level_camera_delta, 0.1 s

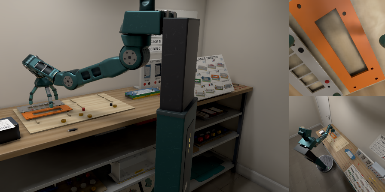R -544 432 1266, 1 100 -1, -36 0 -93, 146, tips 0 -81 152, 70 41 152, -70 41 152. Base. Camera 503, 1 29 96, 100 -2 0

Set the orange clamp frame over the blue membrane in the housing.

R498518499500500501499i500500500m500500500 B500500500
